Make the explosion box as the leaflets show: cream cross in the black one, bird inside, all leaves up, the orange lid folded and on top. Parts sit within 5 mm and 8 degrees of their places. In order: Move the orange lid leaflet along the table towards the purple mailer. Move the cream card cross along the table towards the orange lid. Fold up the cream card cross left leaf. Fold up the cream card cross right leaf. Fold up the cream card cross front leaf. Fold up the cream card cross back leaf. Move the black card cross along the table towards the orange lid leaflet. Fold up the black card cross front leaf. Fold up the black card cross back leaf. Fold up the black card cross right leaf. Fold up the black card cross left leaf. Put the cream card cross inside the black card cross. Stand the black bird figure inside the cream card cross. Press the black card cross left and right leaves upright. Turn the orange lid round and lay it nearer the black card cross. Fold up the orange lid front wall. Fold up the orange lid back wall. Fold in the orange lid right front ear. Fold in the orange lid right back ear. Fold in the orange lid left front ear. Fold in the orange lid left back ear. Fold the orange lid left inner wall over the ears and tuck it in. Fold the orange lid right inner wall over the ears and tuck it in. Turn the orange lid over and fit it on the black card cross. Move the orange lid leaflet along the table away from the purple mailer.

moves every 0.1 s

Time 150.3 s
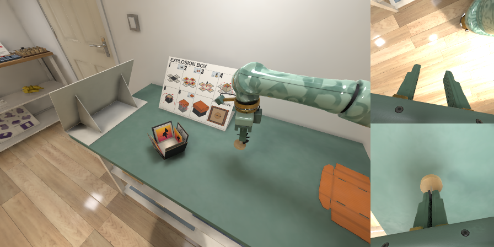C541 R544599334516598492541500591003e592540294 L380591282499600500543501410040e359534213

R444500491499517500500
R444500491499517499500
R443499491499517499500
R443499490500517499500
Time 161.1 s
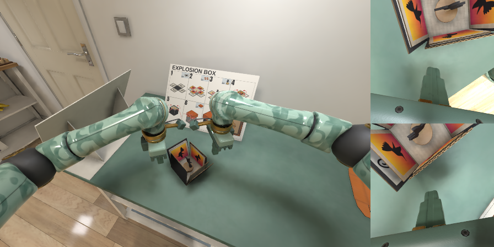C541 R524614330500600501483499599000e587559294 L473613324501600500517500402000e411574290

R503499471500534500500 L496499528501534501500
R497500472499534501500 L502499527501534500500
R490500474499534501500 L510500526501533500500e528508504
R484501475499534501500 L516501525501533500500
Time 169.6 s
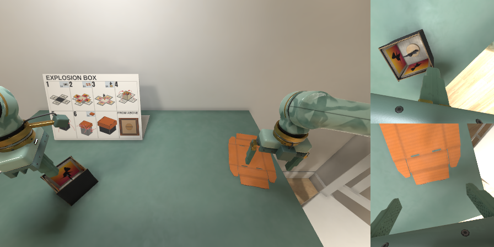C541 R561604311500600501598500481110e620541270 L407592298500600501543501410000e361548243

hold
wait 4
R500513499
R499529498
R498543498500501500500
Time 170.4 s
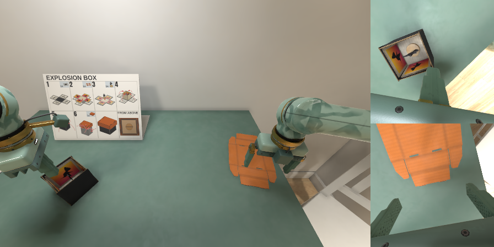C541 R561609311500600500598500481110e620544271 L407592298500600501543501410000e361548243

R498550498
R499551498500501500500
R500546498
R500531499
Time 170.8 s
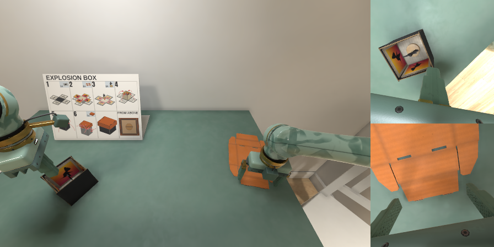C541 R560630310500600499598499480110e617554272 L407592298500600501543501410000e361548243

R500517500
R500506500
hold
hold
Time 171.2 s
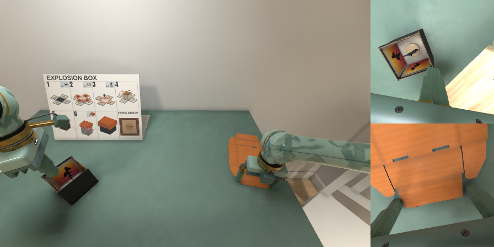C541 R560633311500600500598500480109e617556273 L407592298500600501543501410000e361548244

hold
R501503499 L501499500
R501501499
hold
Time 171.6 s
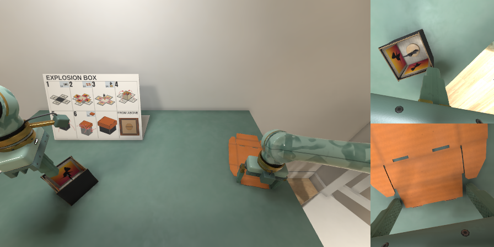C541 R560633310500600500598500480110e617555272 L407592298500600501543501410000e361548243

hold
R500501500
hold
R500501500500500500481
hold
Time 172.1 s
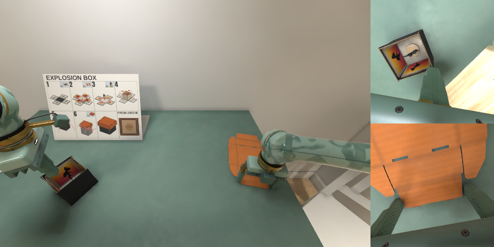C541 R560633310500600500598500480099e617555272 L407592298500600501543501410000e361548244

hold
hold
R500499500
R500491500
R500480500
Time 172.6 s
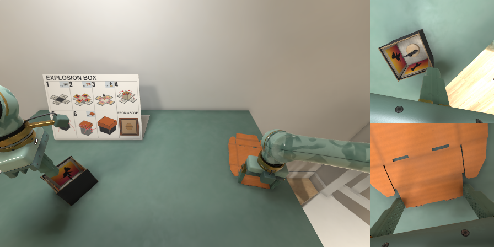C541 R560632310500600500598500480099e617555272 L407592298500600501543501410000e361548243

R500469499
R500466499
R500478499
hold
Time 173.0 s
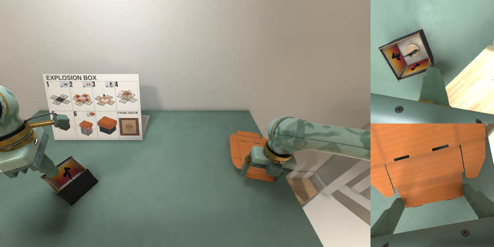C541 R560620310500600500598500480099e619550271 L407592298500600501543501410000e361548244

hold
hold
R495500503500491500500
R489499507500480500500
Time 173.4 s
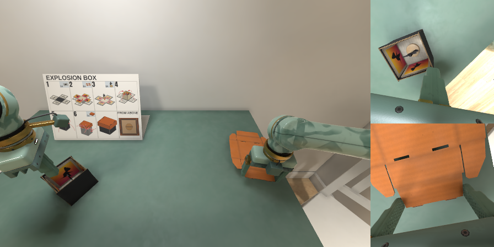C541 R559620311500600500599500484099e618550272 L407592298500600501543501410000e361548244

R484499510500471500500
R481500512500465500500
R479500512501463500500
R478499513501462500500
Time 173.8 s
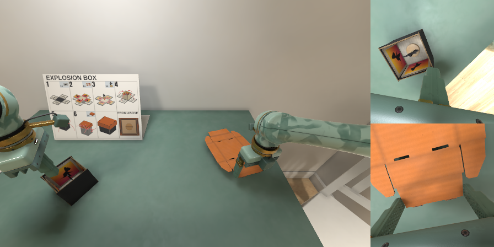C541 R552620316500600500595500532099e612552278 L407592298500600501543501410000e361548243

R479499513501462500500
R479500513500462500500
R479500513500462500500
R479499513501461500500
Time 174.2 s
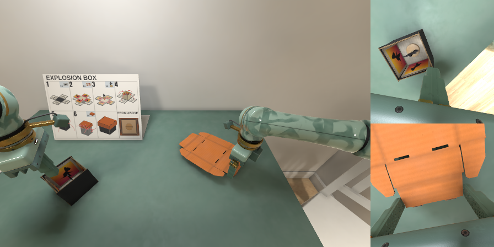C541 R543620321500600499563501577099e604554285 L407592298500600501543501410000e361548243

R479499513501462500500
R480500512501462499500
R479499513501462500500
R479499513501462500500
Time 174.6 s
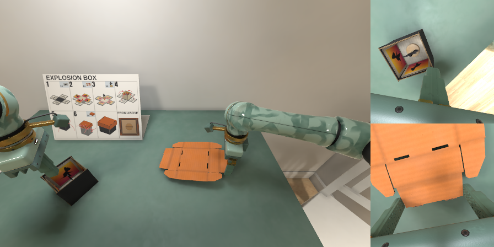C541 R534620327500600500512500599099e596557290 L407592298500600501543501410000e361548243

R479499513501462500500
R480502512501462500500
R481509512500465500500
R484519510500471500500
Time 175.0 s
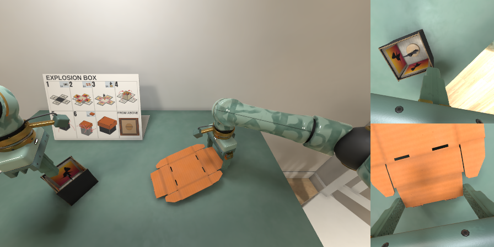C541 R525622332500600499459500591099e586561294 L407592298500600501543501410000e361548244

R491527505501483500500
R497530501
R501523500501499500500
R501513500
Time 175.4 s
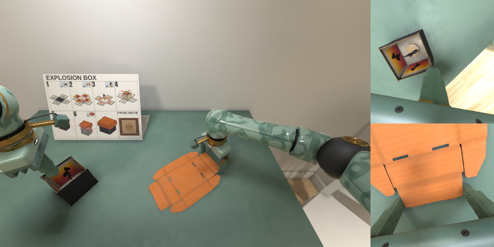C541 R523633334500600500445500584099e582568293 L407592298500600501543501410000e361548243

R500506500
hold
hold
R500502499500500500511
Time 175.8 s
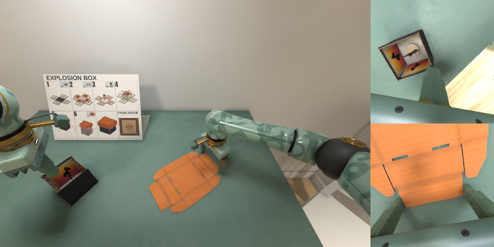C541 R523633334500600500445500583099e582569294 L407592298500600501543501410000e361548244

R500499499 L502500501500501500500
R500492499 L512502504500506500500
R501483498501502500500 L525503507500512500500
R503478490501510501500 L537505510500518500500
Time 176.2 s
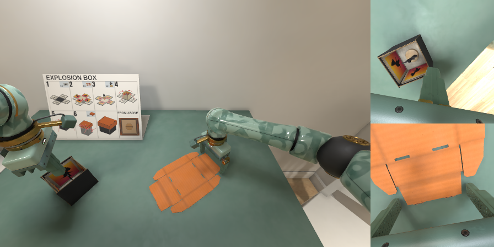C541 R523630333500600500445500584110e583567294 L412592299500600501535500406000e363550248

R505478480500519501500 L546507512500522500500
R507482474499525500500 L549508513500523500500
R507486471499528500500 L550508514500523500500e532519544
R506489470499529500500 L549508514500524500500
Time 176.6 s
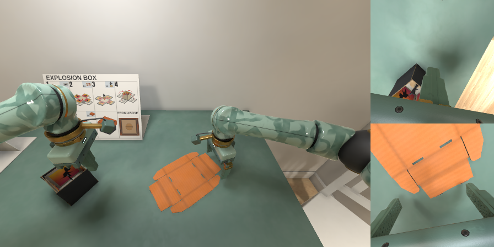C541 R525623324500600501475499597110e590561292 L432596305499600500503500400000e373557267

R506489470499529500500 L550508513500524499500
R503491470499529500500 L550508513501524499500
R499492472499529500500 L549507514501523500500
R493493473499529500500 L549507514501523500500e544516528
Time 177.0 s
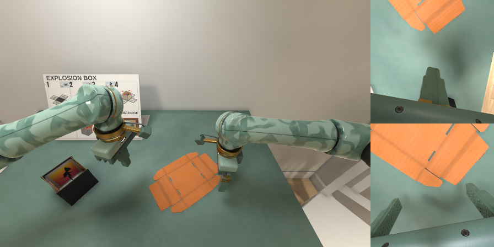C541 R526619312500600501517500598110e595556291 L453599312499600500468500405000e390563282

R488494475499529500500 L549508514500524499500e547518524
R483496477500529500500 L549508513500524499500e548517519
R481497478500529500500 L549508513501523499500
R479497478499529501500 L550508513501523499500
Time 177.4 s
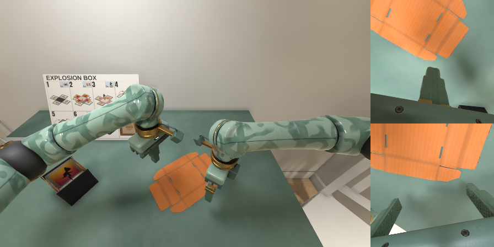C541 R520617302500600501557499582110e591552294 L474603318500600499438499422000e410569291

R480497479499528501500 L547508514501523499500e547506511
R483497482500524500500 L540507512501520499500
R486498485500518500500 L531505509501515499500
R492498492500510501500 L517502505501508500500
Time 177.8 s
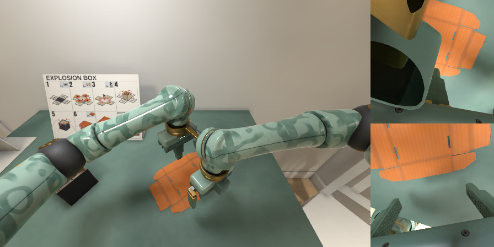C541 R513616294500600501582499558110e584549297 L491606323500600500418499443000e428571295

L506501502501503500500
hold
R500500499499500500500
hold
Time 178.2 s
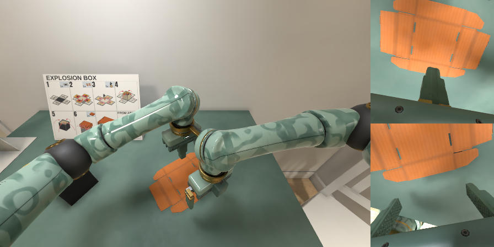C541 R512616294500600500584500555110e584549297 L493606323499600500416500445000e430572295

hold
R500506500500500499460 L500510500500499500540
R500513500499499499460 L500522501500499500540
R500520500498499499460 L500534501500499499540
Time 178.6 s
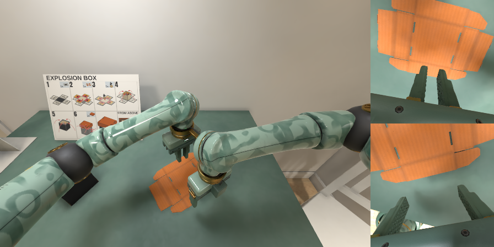C541 R512619294501600499583500555070e583550297 L493611324499600500417500444033e430575293

R501523501499499499475 L500540501500498499512e506533483
R500526500499500499500 L500543500e508534480
R500524500 L500541500
R500518500500500500500 L500530500
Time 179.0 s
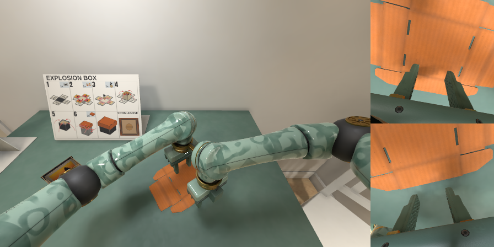C541 R512629294502600497583500556045e582558297 L493628324500600499418500443045e433588286

R500512499 L500518499
R500509498501504498500 L500509500
R501507498501508497500 L500508499
R499504502500506497500
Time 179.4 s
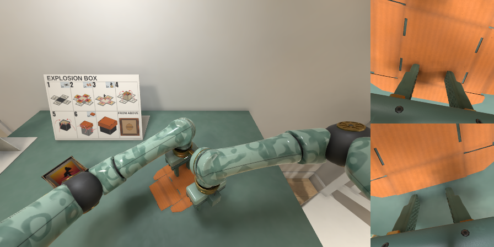C541 R512633294504600498586498551045e580560297 L493632325500600501418501443045e434590285

R497503506
R496503509 L501508498
R495503511 L501508497
hold
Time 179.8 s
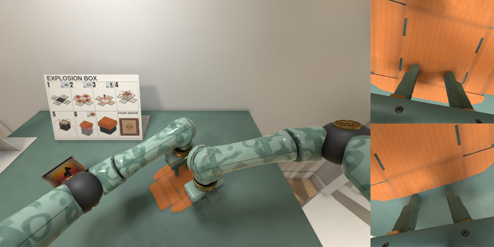C541 R511633295505600496586498551044e578560298 L493632325500600501418500443045e434590285

hold
hold
R498500506498502504500
R497499506495502508500
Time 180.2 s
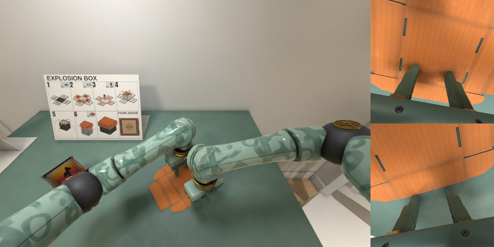C541 R511633295505600495586498551044e579560297 L493632325500600501418501443045e434590285

R497497507497500508500
R497499507499497506500
R498500507501492504500
R499500507503489503500
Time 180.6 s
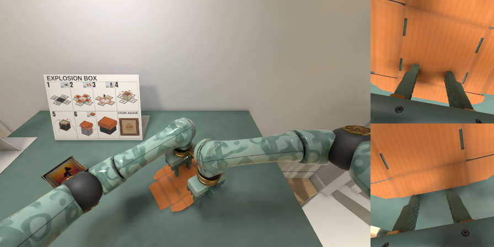C541 R511633296496599488583510555045e583562296 L493632325500600501418501443045e433590285

R499501506510491504500
R498500506517496505500
R498499506520499506500
R497497507520500507500
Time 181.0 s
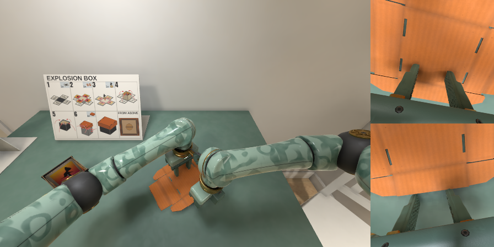C541 R511633296491599506579503562045e587563294 L493632325500600501418501443045e434590285

R495494508519500509500
R494492509518500509500 L502508496
R493492510511503507500
R492492512503506505500
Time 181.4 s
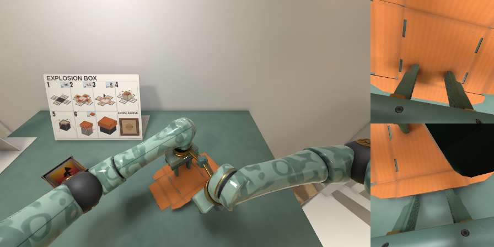C541 R510630298482594529580498560045e591567291 L493632325500600501418501443045e434590285

R491493513497505501500
R491494513493502497500
R490496514
R490496515
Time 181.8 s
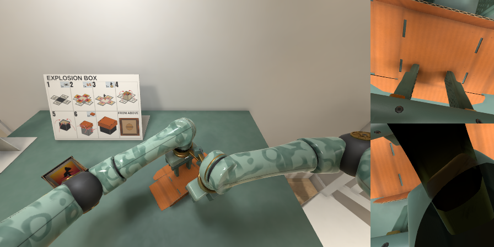C541 R506628303484596523583500556045e586564294 L493632325500600501418501443045e434590285

R492500513503500502500
R494504511506500504500
R496507508506500504500
R497507505505500503500
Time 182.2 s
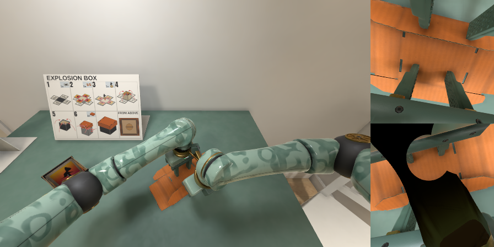C541 R503629308480594529583500556045e585566293 L493632325500600501418500443045e434590285

R499505503
hold
R500503502
hold
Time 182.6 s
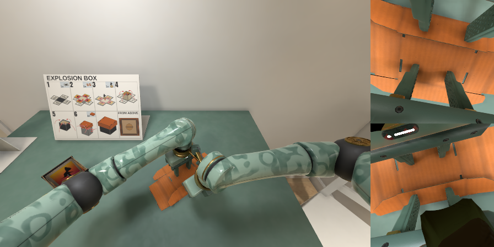C541 R503630308479593531583500556045e586567293 L493632325500600501418500443045e434590285

hold
hold
hold
hold
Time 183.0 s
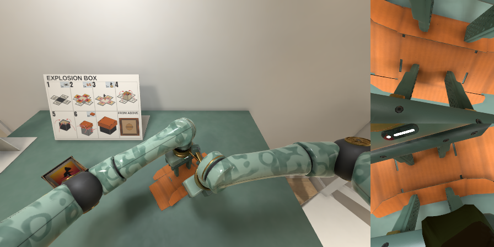C541 R503630308479593531583500556045e586567293 L493632325500600501418500443045e434590285

hold
hold
hold
hold
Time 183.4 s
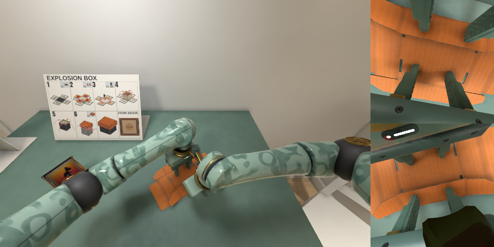C541 R503630308479593531583500556045e586567293 L493632325500600501418500443045e434590285

hold
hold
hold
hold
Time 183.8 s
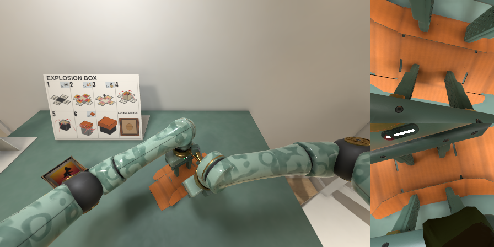C541 R503630308479593531583500556045e586567293 L493632325500600501418500443045e434590285

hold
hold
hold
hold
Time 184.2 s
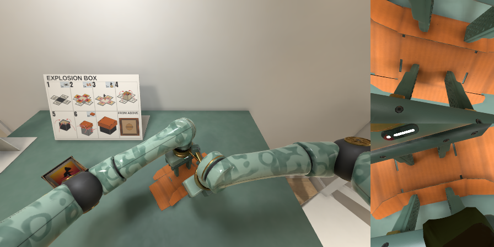C541 R503630308479593531583500556045e586567293 L493632325500600501418500443045e434590285

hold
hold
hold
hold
R501501500
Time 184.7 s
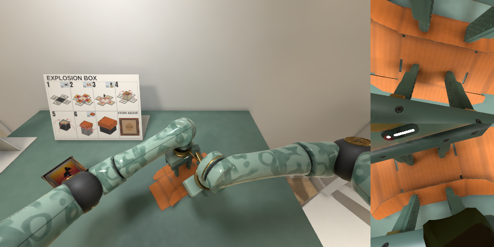C541 R503630308479593531583500556045e586567293 L493632325500600501418500443045e434590285

R503496497496501497500
R506492492491501493500
R509493487487500491500
R511496484486500491500
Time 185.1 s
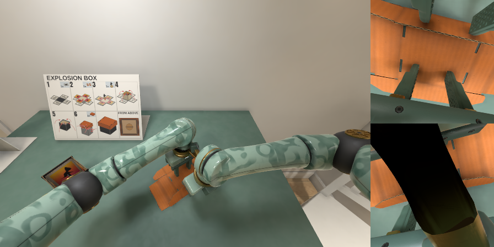C541 R505628305486597521583500556045e584563295 L493632325500600501418501443045e434590285

R511494483486500490500 L502504496
R510489485486500491500 L501500497
R503482495489500493500 L499495500
R495480506493500495500 L496490505
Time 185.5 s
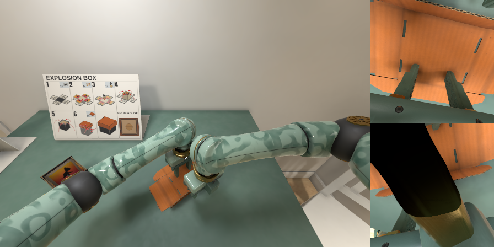C541 R509624300497600504583500556045e581555297 L493632324500600500418500443045e433590285

R486487519 L488491517
R481500527 L479496529
R486522522 L476500534502500501500
R493538511 L478503532503500502500
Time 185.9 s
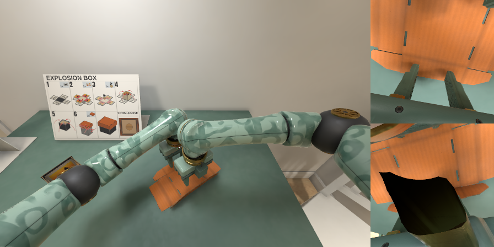C541 R502624309501600500583500556045e573555299 L486629334500600501418500443045e432586287

R498534502 L487504520503500502500
R500521499 L495506507502499501500
R501511499 L498507501503495499500
R501508499e501510497 L498507500503492498500
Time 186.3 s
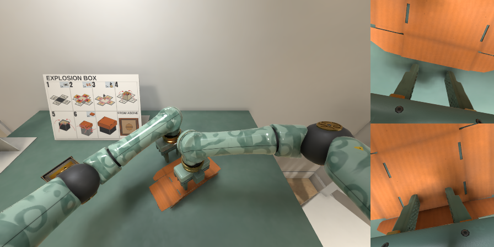C541 R501633310500600500583500556044e571562299 L482632340499600504420501441045e431586287

R501509499 L500504498502494499500
L503502495501498500500
R500509500 L506502493e502507496
R499509501 L506502493
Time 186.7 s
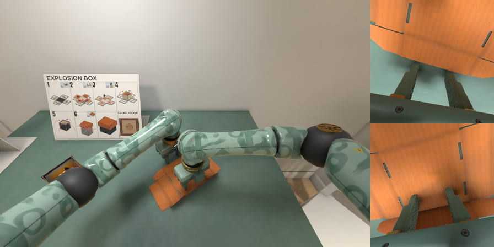C541 R502633311500600500583500556044e571563299 L482632339499600506423503437045e431588286

hold
hold
L505500495496499503500
L505498495493499508500
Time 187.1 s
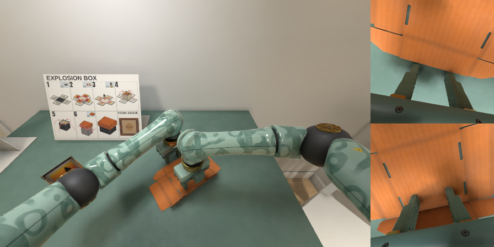C541 R502633310500600500583500556044e571563299 L482632339496600506422500437045e432588287

L506497495493501507500
L506498495495503503500
L506500495496508500500
L506500496496512498500
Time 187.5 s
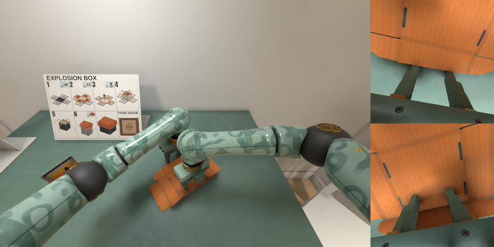C541 R502633310500600500583500556044e571563299 L482631338487599501419490442046e437585289

L506500497492509492500
L506500496488505486500
L506500495486502483500
L507499494486501482500
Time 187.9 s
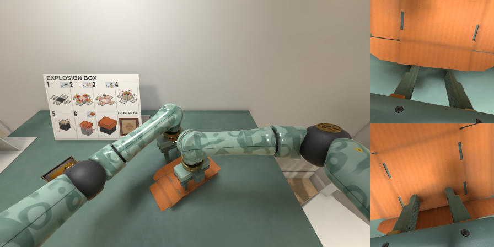C541 R502633310500600500583500556044e571563299 L483631338501599490414496449045e436584289

L507497492485501484500
L508495491485500486500
L510494488489497492500
L509494487494494499500
